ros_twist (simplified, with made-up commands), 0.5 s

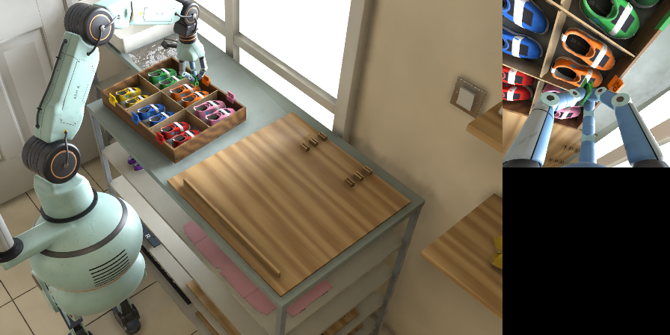R 100 -571 938, -4 -5 -100, 5 -100 5, 1, tips 0 -9 146, 5 5 144, -4 8 146. Base. Camera -1265 308 2144, 54 -45 -71, -63 -77 1

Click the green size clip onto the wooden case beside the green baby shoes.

twist: {linear: {x: 0.240, y: -0.086, z: -0.007}, angular: {x: -0.02, y: 0.02, z: 0.02}}
gripper: {position: 0.028}
thumb: {thumb_x: 0.000, thumb_y: 0.000, thumb_z: 0.000}
index: {index_x: 0.000, index_y: 0.000, index_z: 0.000}
middle: {middle_x: 0.000, middle_y: 0.000, middle_z: 0.000}
cmd_vel: {linear: {x: 0.000, y: 0.000}, angular: {z: 0.000}}
